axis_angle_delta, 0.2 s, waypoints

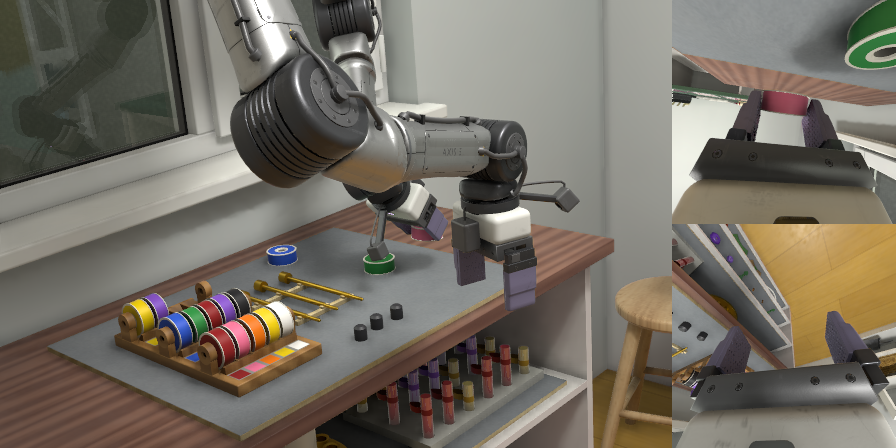R 329 -117 147, 0 0 -100, 64 -77 0, 94. L 174 298 85, 36 60 -72, -86 52 0, 53. Camera 453 -1286 628, -25 92 -31, 97 23 -10

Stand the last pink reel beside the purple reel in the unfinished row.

right position: 0.0 0.0 0.0
left position: -4.2 -2.7 0.6; rotation: -0.85 0.53 0.00 9.3; gripper: 4.7
